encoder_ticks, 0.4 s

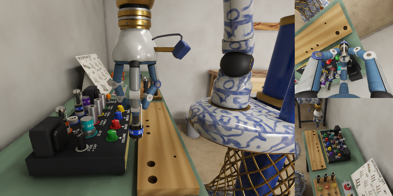R joints -42 23 -8 92 4 65 3, 443 277 201, 0 0 -100, 87 49 0, 25, tips 0 -19 147, 18 11 147, -19 11 146. Torso joints 555. Base. Camera 435 577 318, -5 -95 -32, -100 5 1
1571,2315,1957,3100,2088,2783,2086,25,0,-19,147,18,11,147,-19,11,146,555,0,0,2048

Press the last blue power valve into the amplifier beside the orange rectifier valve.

1720,2386,1961,2959,2094,2857,1826,10,0,-15,145,13,8,145,-14,8,145,555,0,0,2048
